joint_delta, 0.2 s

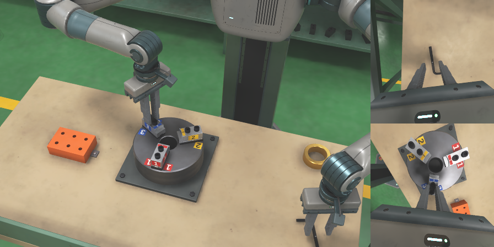R joints 89 46 -86 122 -89 93 16, 510 -208 132, 0 0 -100, 86 -51 0, 19. L joints 89 43 -100 84 90 -78 60, 680 315 38, 0 0 -100, 32 -95 0, 44. Torso joints 725. Base. Camera 1361 171 1137, -63 -20 -75, -30 95 -1

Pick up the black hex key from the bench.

L481496498492489516499500 B500500500
